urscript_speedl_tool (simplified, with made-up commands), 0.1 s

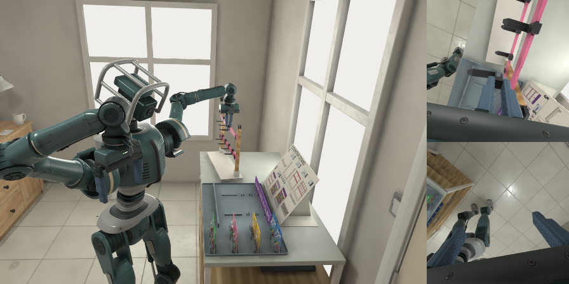R -226 424 688, 1 100 -1, -52 0 -85, 110. L 108 584 1679, 0 100 0, 97 0 23, 12. Base. Camera 933, 1 38 92, 100 -3 0

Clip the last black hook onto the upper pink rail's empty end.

right: speedl(in_tool([0.000, 0.000, 0.000, 0.00, 0.00, 0.00]), a=5)
right: rq_move(0)
left: speedl(in_tool([0.024, 0.084, 0.007, 0.04, -0.06, 0.09]), a=5)
left: rq_move(254)
set_base([0.000, 0.000, 0.00])
